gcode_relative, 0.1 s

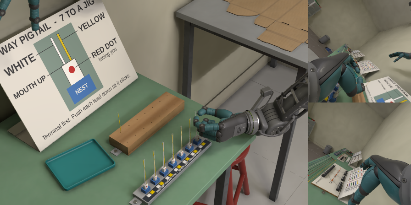R 517 -79 404, 40 7 -91, 90 16 41, 96, tips 15 -12 123, 21 106 124, 4 106 125, -13 107 122. L 179 145 111, 51 -86 5, -85 -51 -14, 6, tips 17 -32 106, 18 -62 108, 7 -44 68, -10 -41 61. Base. Camera 830 818 941, -47 -61 -64, -79 62 -1

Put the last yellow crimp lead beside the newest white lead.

T2 G91 G1 X0.0 Y0.0 Z0.0 A0.0 B0.0 C0.0 S6.3
T2 M100 (middle) 0.0 1.0 2.1
